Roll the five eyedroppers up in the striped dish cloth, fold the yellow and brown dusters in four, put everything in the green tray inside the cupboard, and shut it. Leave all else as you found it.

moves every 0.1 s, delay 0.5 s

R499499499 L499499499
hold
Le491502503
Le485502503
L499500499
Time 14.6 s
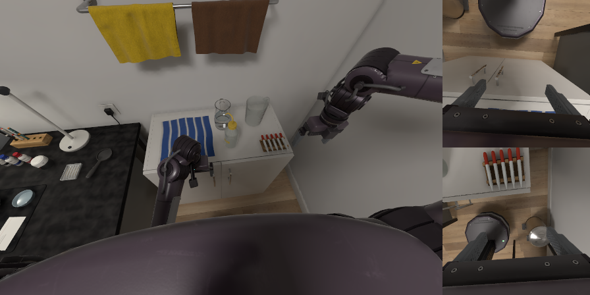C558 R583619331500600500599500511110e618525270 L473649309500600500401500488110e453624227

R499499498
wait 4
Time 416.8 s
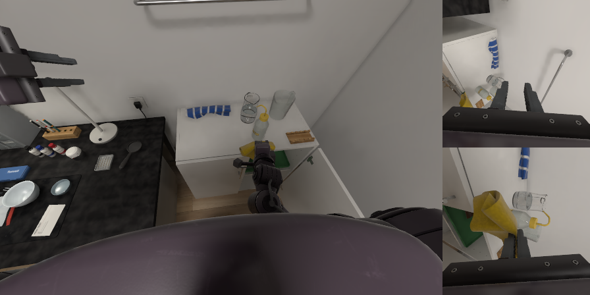C558 R540629338510548587490413549003e582617223 L417547331529553580494418557028e368547218

R540492502502502501500
R541491502502503500500e506476482
R542492502502503500500e493491477
R542492503502503500500e483506474
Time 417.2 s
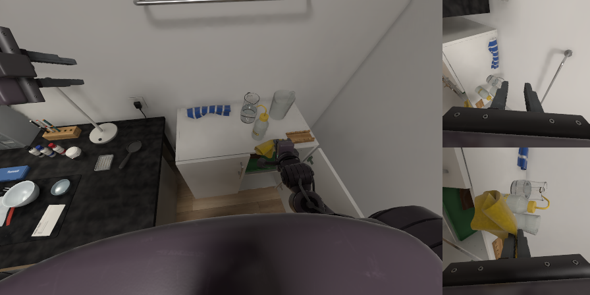C558 R557626338505548587487413548003e607597219 L417548331529553580494418557028e368547217

R542493503502503501500e479513478
R539494503502503501500e480515484
R534495502502502500500e483515490
R529496502e486514495
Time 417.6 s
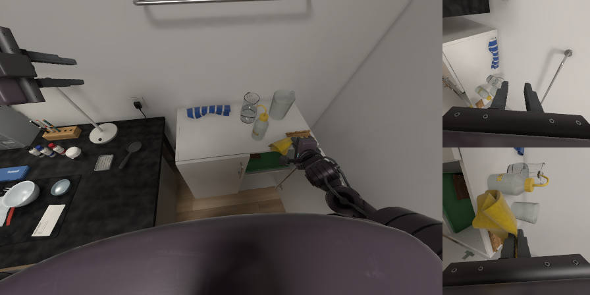C558 R575623339506547588489412547003e615582213 L417548331529553580494418557028e368547217

R522497501501501500500e490511498
R515497500e494508500
R508498500
hold
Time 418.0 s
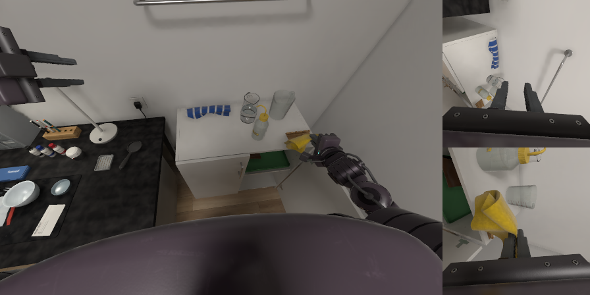C558 R592621341510544589492411545003e606586204 L417548331529553580494418557028e368547218

hold
hold
hold
hold
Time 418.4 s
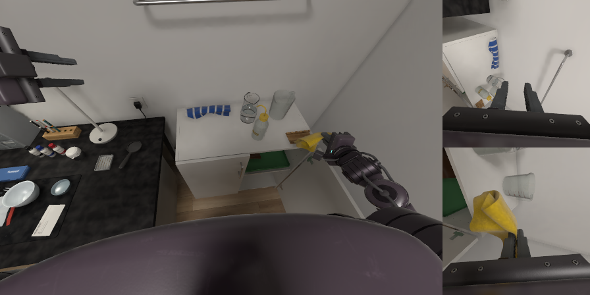C558 R603619342511542590493410543003e602591202 L417547331529553580494418557028e368547218

R499500499
hold
hold
hold
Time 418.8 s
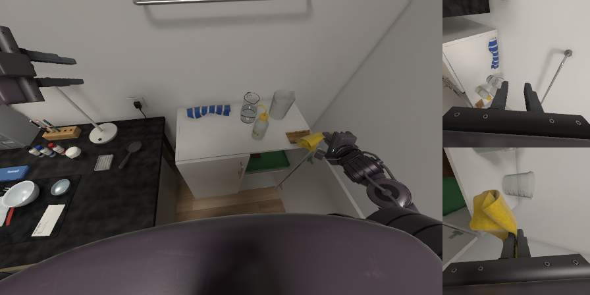C558 R603619342511542590492410543003e602591202 L417547331529553580494418557028e368547218

hold
hold
hold
Re492508500
